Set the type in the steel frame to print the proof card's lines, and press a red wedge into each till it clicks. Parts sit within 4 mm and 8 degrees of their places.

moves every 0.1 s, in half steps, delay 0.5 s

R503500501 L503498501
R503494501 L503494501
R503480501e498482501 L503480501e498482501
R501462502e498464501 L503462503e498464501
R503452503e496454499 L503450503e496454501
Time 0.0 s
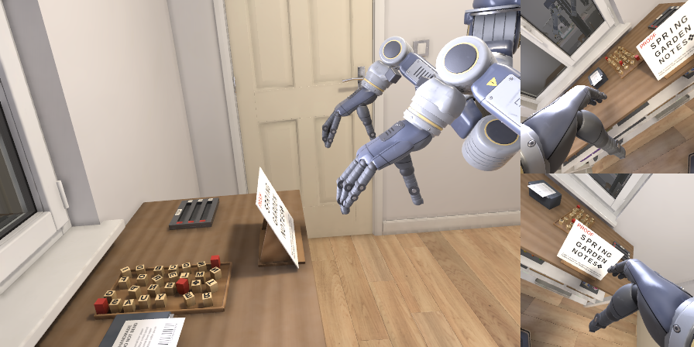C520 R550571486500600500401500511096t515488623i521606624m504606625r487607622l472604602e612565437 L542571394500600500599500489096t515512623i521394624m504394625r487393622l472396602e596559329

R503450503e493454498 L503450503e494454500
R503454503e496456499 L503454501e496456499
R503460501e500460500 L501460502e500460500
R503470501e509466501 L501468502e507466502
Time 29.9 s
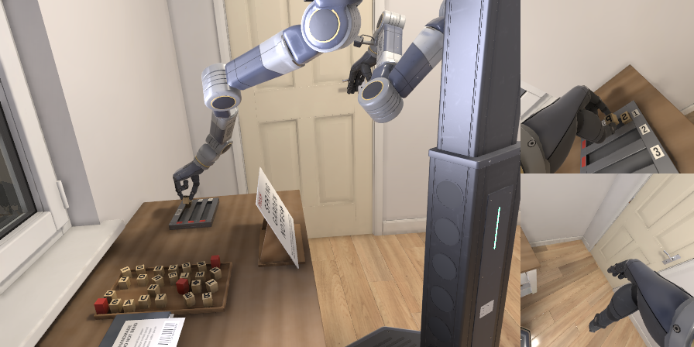C520 R580555576500600500454500589096t515488623i521606624m504606625r487607622l472604602e573549498 L422624546485599501599515497006t515469624i515439625m507455563r489457556l478458551e472528484

hold
hold
L502502498
L500506498500498500500
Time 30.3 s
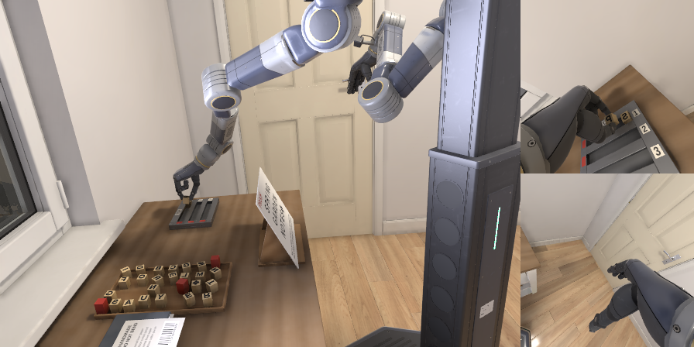C520 R580555577500600500454500589096t515488623i521606624m504606625r487607622l472604602e573549498 L422624545484599500599516497006t515469624i515439625m507455563r489457556l478458551e472529484

L500508500
L502508502
L502508502
L502508500
L504506500
L504504500
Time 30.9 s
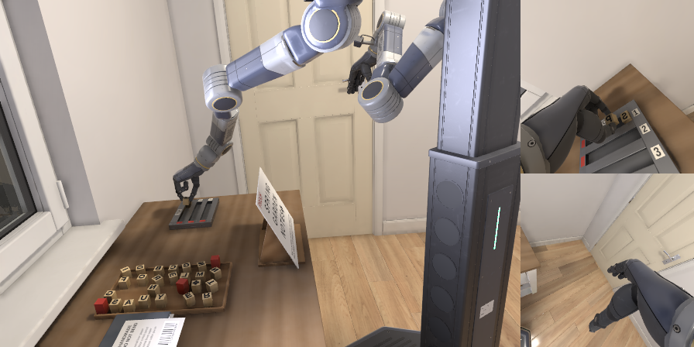C520 R580555577500600500454500589096t515488623i521606624m504606625r487607622l472604602e573549498 L422625545484599500599516498006t515469624i515439625m507455563r489457556l478458551e473529485

L506500499
L504500500499500494500
L498502498501500486500
L496506500500500480500
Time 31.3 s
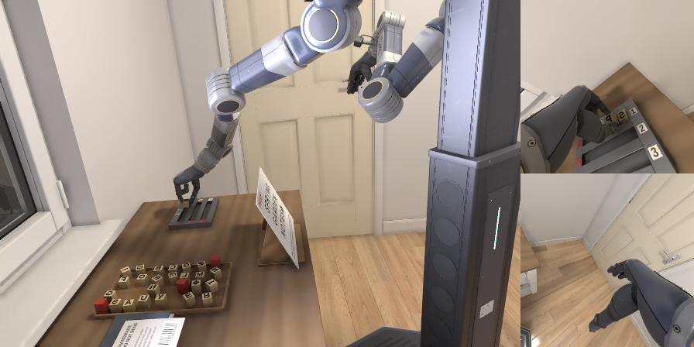C520 R580555577500600500454500589096t515488623i521606624m504606625r487607622l472604602e573549498 L422628546484599500599516498006t515469624i515439625m507455563r489457556l478458551e474532486

L496508500500500480500
L498506502499500486500
L501502506
L503500506
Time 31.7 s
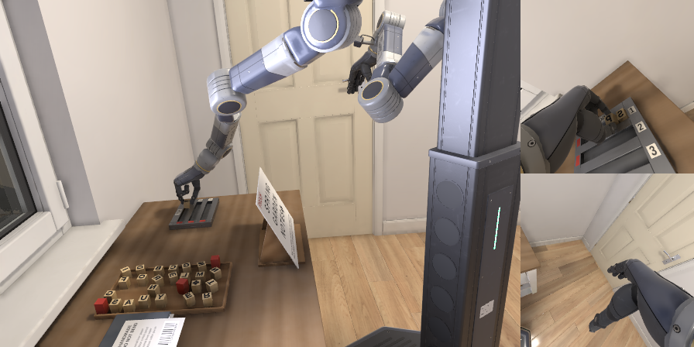C520 R580555577500600500454500589096t515488623i521606624m504606625r487607622l472604602e573549498 L422628546488599500599512498006t515469624i515439625m507455563r489457556l478458551e475532486

hold
hold
Lt501486496i502514495
Lt501493498i501507498
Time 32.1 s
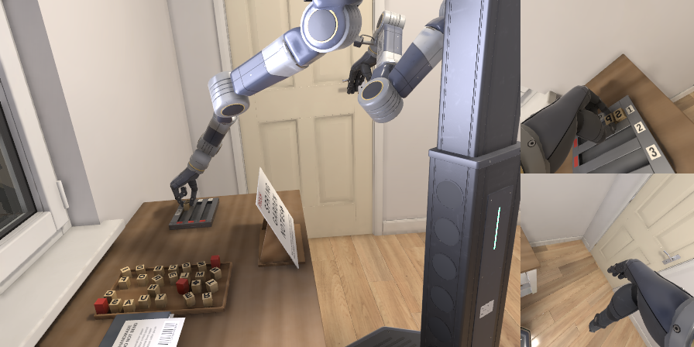C520 R580555577500600500454500589096t515488623i521606624m504606625r487607622l472604602e573549498 L421630546500600500600500498006t515469624i515439625m507455563r489457556l478458551e476534487

Lt500501500i500499500
Lt500501500i500498500
Lt500502500i500497500
hold
hold
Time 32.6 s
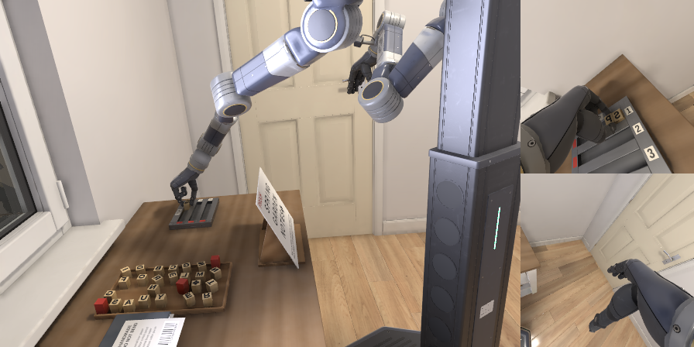C520 R580555576500600500454500589096t515488623i521606624m504606625r487607622l472604602e573549498 L421630547500600500600500498006t515469624i515439625m507455563r489457556l478458551e477534488

L504484498500498500500t500501500i499498500
L504462496500492500500
L509448467500480500500i500498500m500501503r500501502l500501502e465458467
L521446426500466500500i500498500m500500504r500501503l500501503e454452440
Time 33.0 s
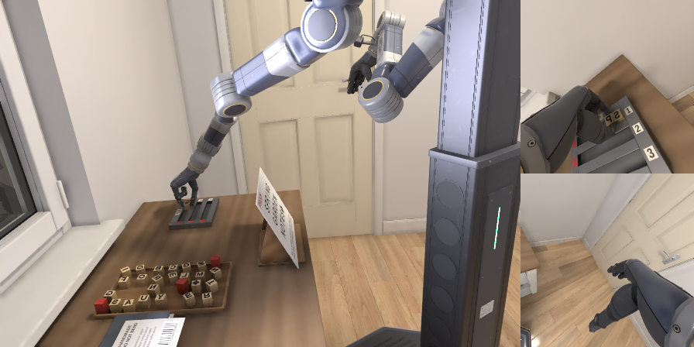C520 R580555577500600500454500589096t515488623i521606624m504606625r487607622l472604602e573549498 L421631547500600500600500498010t515471624i516437625m507455563r489457556l478458551e477534488

L530462393500456500500m500503505r500500505l501502506e461466423
L533482376500450500500m499501507r500500505l501501504e474484420
L536496370500448498500r500501503l500499503e483494421
L536500370500448498500r500500502l500500502e491500421
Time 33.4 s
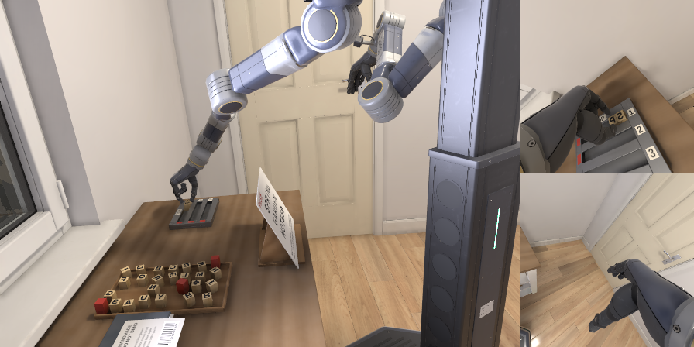C520 R580555577500600500454500589096t515488623i521606624m504606625r487607622l472604602e573549498 L421626546500600500600500502012t515472624i515435625m507455563r489457556l478458551e475532487

L536498370498450500500m500500502r500500502e497502420
L538498368498450500500m500499502e502504417
L538500368500448498500r500500502l501500501e508504415
L538500368500448498500l501500501e512502416
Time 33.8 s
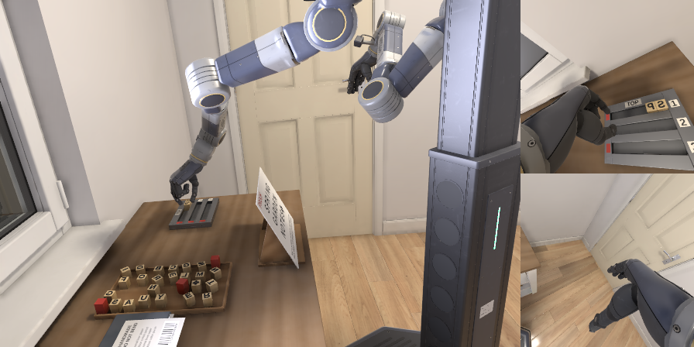C520 R580555576500600500454500589096t515488623i521606624m504606625r487607622l472604602e573549498 L427619523500600500594500535012t515472624i515433625m506458570r490458562l478460556e466524471

L538500368498448500500e524512411
L538500370498448500500r500501501l500501501e541524400
L538500370500448498500e547518403
L536498370500448500500e546504411
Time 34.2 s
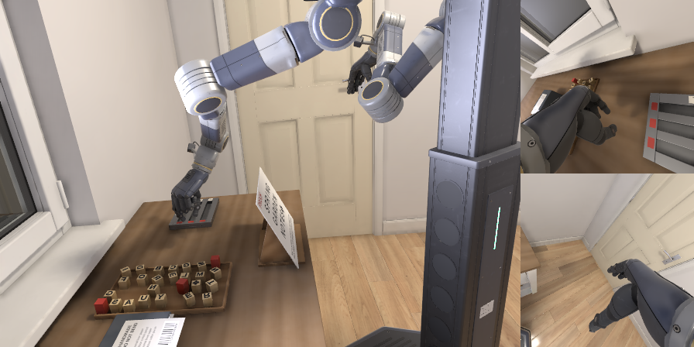C520 R580555577500600500454500589096t515488623i521606624m504606625r487607622l472604602e573549498 L435619495500600500574500567012t515472624i515433625m506457573r490459564l478460558e465524452

L536498370498450500500e549496417
L536498372500450500500e553494423
L537504376500450500500e556494431
L535510380500452500500e541484448
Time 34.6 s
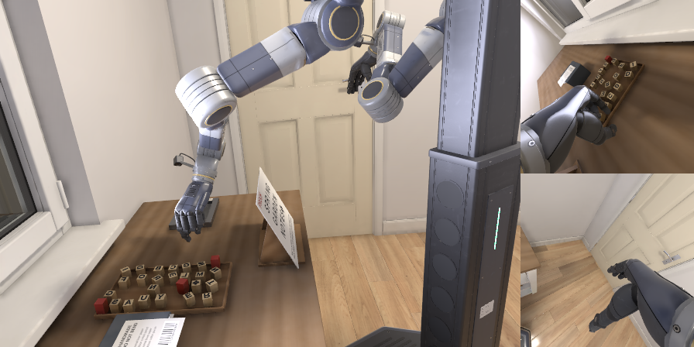C520 R580555577500600500454500589096t515488623i521606624m504606625r487607622l472604602e573549498 L443619467500600500543500590012t515472624i515433625m506456574r490459565l478461560e471526431

L527522407498462498500e519482472
L515532446498474498500e504498496
L506530479500486500500
L503514494
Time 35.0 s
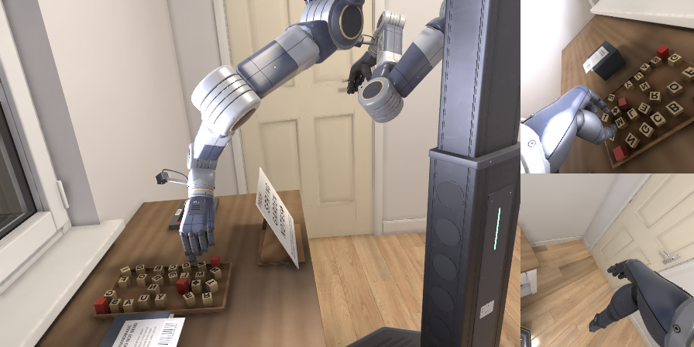C520 R580555576500600500454500589096t515488623i521606624m504606625r487607622l472604602e573549498 L451620435500600500501500600012t515472624i515433625m506456574r490460566l478461560e485526409

hold
hold
hold
L504500500
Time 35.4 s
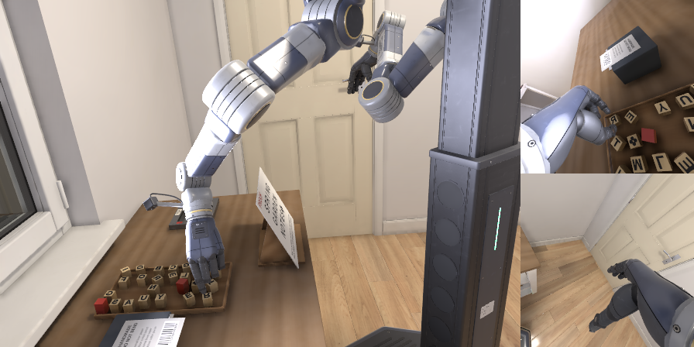C520 R580555576500600500454500589096t515488623i521606624m504606625r487607622l472604602e573549498 L455626422500600500480500598012t515472624i515433625m506456574r490460566l478461560e488525405

L506502497
L510504497e496496502
L508506497
L504508498
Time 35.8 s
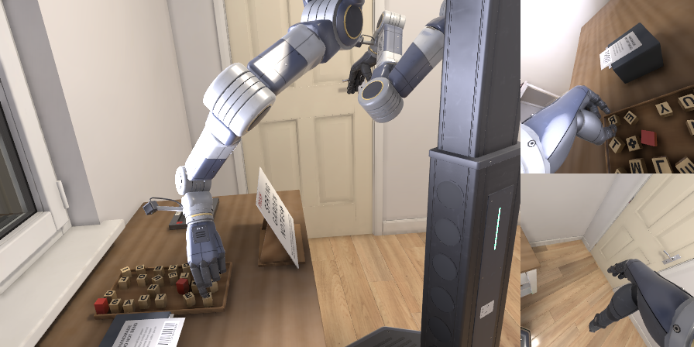C520 R580555576500600500454500589096t515488623i521606624m504606625r487607622l472604602e573549498 L455626422500600500480500598012t515472624i515433625m506456574r490460566l478461560e488525405

L504510500
L502510500
L502510500
L502510500
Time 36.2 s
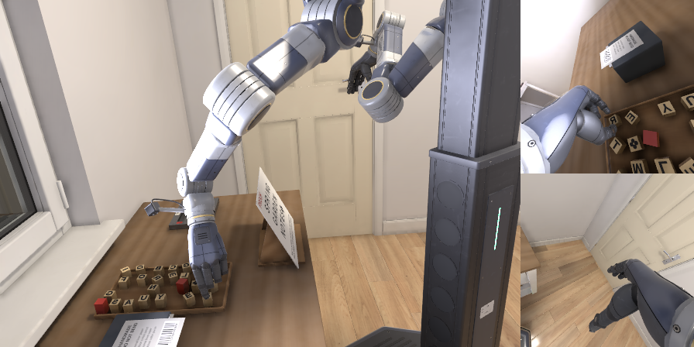C520 R580555577500600500454500589096t515488623i521606624m504606625r487607622l472604602e573549498 L456627421500600500480500598012t515472624i515433625m506456574r490460566l478461560e488525405

L502508498
hold
hold
hold
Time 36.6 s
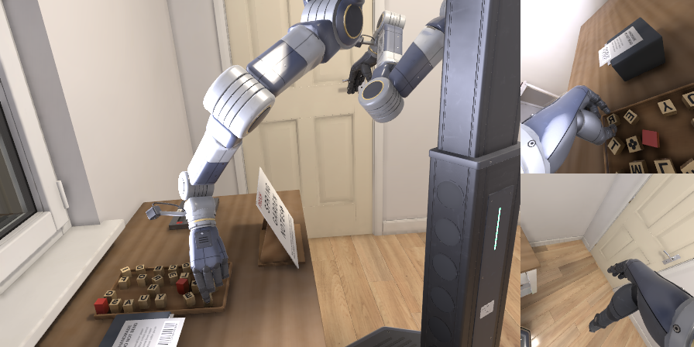C520 R580555577500600500454500589096t515488623i521606624m504606625r487607622l472604602e573549498 L456630421500600500480500598012t515472624i515433625m506456574r490460566l478461560e488526406

Lt500497500i500504500
hold
Li500504500
Lt500497500i500504500
Li500499500
Li500504499l501500499
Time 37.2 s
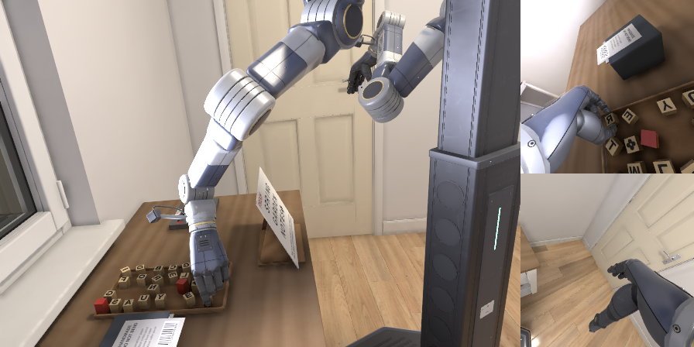C520 R580555577500600500454500589096t515488623i521606624m504606625r487607622l472604602e573549498 L456631421500600500480500598012t515472624i515433625m506456574r490460566l478461560e488527407

Lt501492498i502510497m500500497r500500497l501499497
Lt501487496i502516495
L502488500500502500500i502514495m500500497r500500497l501500497
L502468502500504500500t501485495i502514495m500500497r500500497l501500498e495474490
L497446514500514502500m500500497l501500498e487456491
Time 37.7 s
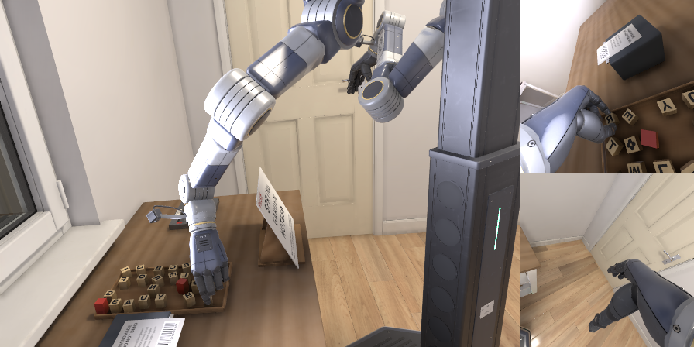C520 R580555577500600500454500589096t515488623i521606624m504606625r487607622l472604602e573549498 L456631421500600500480500598008t515470624i515437626m506456574r490460566l478461560e488527407

L490432545500530502500m500500497r500500497l500500498e478450500
L481438578498542504500m500500497l500500498e464462521
L474466605498548504500m500500497r500499497l500500498e452488547
L467488622498550504500e446506567
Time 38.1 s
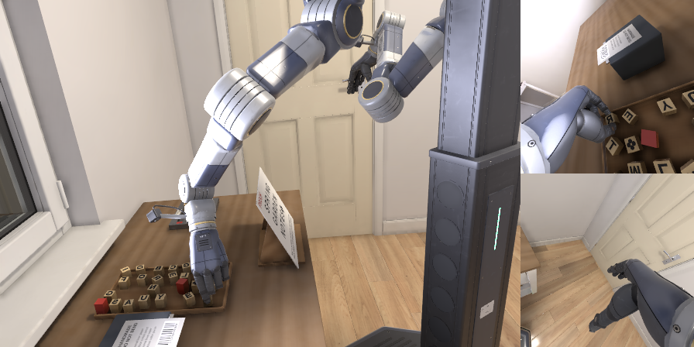C520 R580555577500600500454500589096t515488623i521606624m504606625r487607622l472604602e573549498 L456630421500600500480500598006t515469624i515439625m506456571r490460563l479461557e488527406

L468498626498552504500m500500497r500499498l500499498e458526568
L468500626498552504500e476546563
L467500624498550504500e482546562
L467498624499550506500m500499499r500499499l500499499e484544566
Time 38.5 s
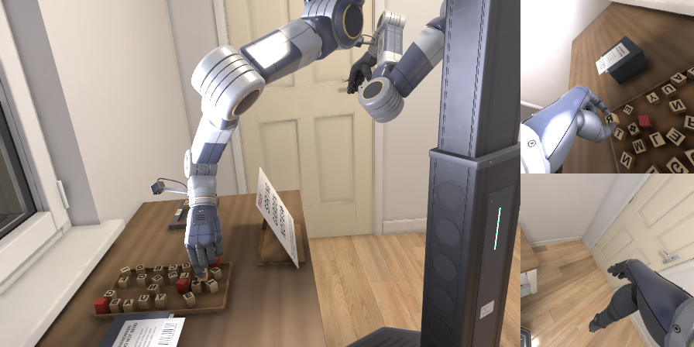C520 R580555576500600500454500589096t515488623i521606624m504606625r487607622l472604602e573549498 L453618430498600500500500600006t515468624i515439625m506456567r490460559l479461554e483517407

L467498624499552506500
L468500626497552506500
L466498626497552506500e474498589
L468498626496550504500e478490588
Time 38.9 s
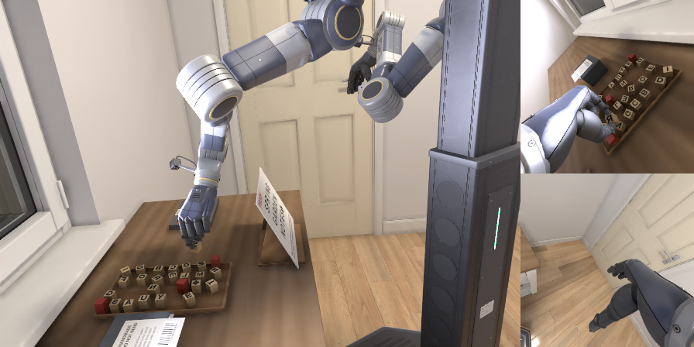C520 R580555577500600500454500589096t515488623i521606624m504606625r487607622l472604602e573549498 L445616457496600499538502592006t515468624i515439625m506456564r490459557l478460552e474523421

L467498624496550504500e486492586
L467498624497552506500e492494583
L465496624497552506500e498494583
L465500622495550507500e504496584
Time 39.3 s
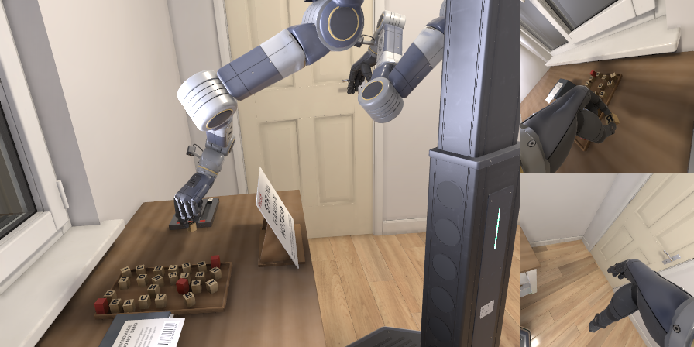C520 R580555577500600500454500589096t515488623i521606624m504606625r487607622l472604602e573549498 L437617488491600499574507567006t515468624i515439625m507455563r490458556l478459551e468528443

L469508615494548505500e512502583
L475518595496540504500e518510569
L485530556498528504500
L494530523500516502500
